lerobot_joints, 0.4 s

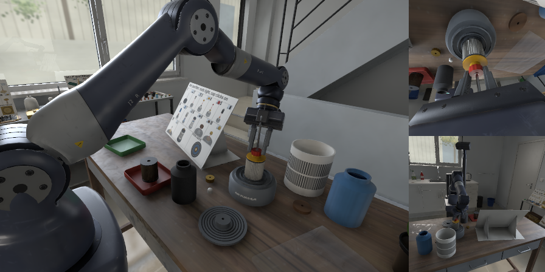R joints 1 60 45 -12 101 -24, 582 -55 158, -44 -19 -88, 40 -92 0, 30. Torso joints 570. Base. Camera 104 -372 438, 59 70 -40, 77 -64 3
{"j1.pos": 1.2, "j2.pos": 60.3, "j3.pos": 44.8, "j4.pos": -11.5, "j5.pos": 101.0, "j6.pos": -24.4, "grip.pos": 27, "t1.pos": 569.8, "forward.pos": 0.0, "left.pos": 0.0, "turn_left.pos": 0.0}

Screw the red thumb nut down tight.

{"j1.pos": 8.2, "j2.pos": 61.9, "j3.pos": 41.6, "j4.pos": 5.3, "j5.pos": 104.3, "j6.pos": 11.3, "grip.pos": 0, "t1.pos": 569.9, "forward.pos": 0.2, "left.pos": 0.1, "turn_left.pos": 0.0}
